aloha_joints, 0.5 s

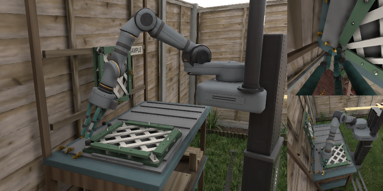R joints -23 -29 51 104 52 0 -169, 507 462 90, 26 34 -91, -13 -92 -38, 20. Torso joints 862. Base. Camera -268 1095 476, 58 -78 -22, -80 -60 -1
[-0.407, -0.515, 0.886, 1.816, 0.913, 0.002, -2.954, 0.15, 0.862, 0.000, 0.000, 0.000]

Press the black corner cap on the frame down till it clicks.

[-0.980, 0.277, 0.893, 1.718, 0.267, 0.255, -2.530, 0.13, 0.862, 0.000, 0.000, 0.000]
